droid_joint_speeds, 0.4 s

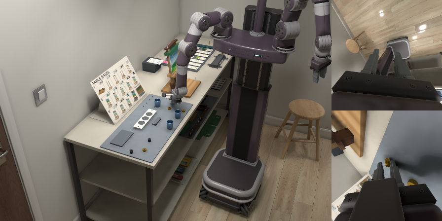R joints 30 87 50 42 -78 42 -90, 201 -439 832, -45 -50 -74, 50 55 -67, 20. L joints 47 6 27 123 -27 33 -142, 192 410 1224, -25 9 -96, 84 -47 -27, 40. Torso joints 978. Base. Camera 2008 470 2112, -73 -39 -56, -47 88 0

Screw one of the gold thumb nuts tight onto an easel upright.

[-0.14, 0.03, -0.06, 0.02, 0.16, 0.01, -0.03, 0.79, 0.00, 0.00, 0.00, 0.00, 0.00, 0.00, 0.00, 0.57, 0.000, 0.000, 0.000, 0.000]
